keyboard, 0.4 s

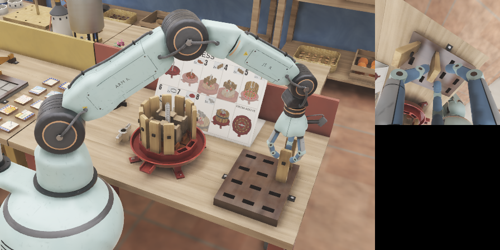R 312 799 987, 0 100 0, -44 0 -90, 38, tips 0 -27 147, 23 13 146, -23 13 147. Base. Camera 946, 1 58 82, 100 -2 0

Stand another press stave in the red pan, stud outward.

> x10 thumb 0 5 0 index -3 -2 0 middle 4 -2 0
